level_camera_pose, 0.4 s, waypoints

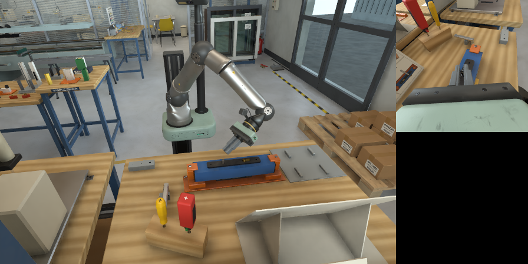R 99 563 725, -73 53 -43, -51 0 86, 8. Base. Camera 716, -2 54 84, 100 4 0
R525641431427553457449500586008 B500500500

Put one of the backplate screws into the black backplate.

R542641434451534419414500552006
